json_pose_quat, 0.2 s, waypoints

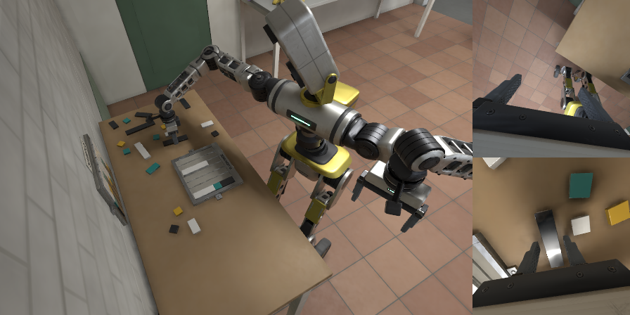R 301 -551 21, 0 0 -100, -42 -91 0, 46. L 301 349 377, 0 0 -100, 0 -100 0, 110. Base. Camera 757 368 975, -44 -48 -75, -69 72 -5
{"right": {"position": [0.301, -0.551, 0.021], "rotation": [0.000, -0.977, 0.213, 0.000], "gripper": 0.046}, "left": {"position": [0.301, 0.349, 0.377], "rotation": [0.001, 1.000, 0.001, 0.000], "gripper": 0.110}, "base": [0.000, 0.000, 0.000]}

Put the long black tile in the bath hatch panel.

{"right": {"position": [0.301, -0.551, 0.019], "rotation": [-0.001, -0.977, 0.212, -0.001], "gripper": 0.023}}
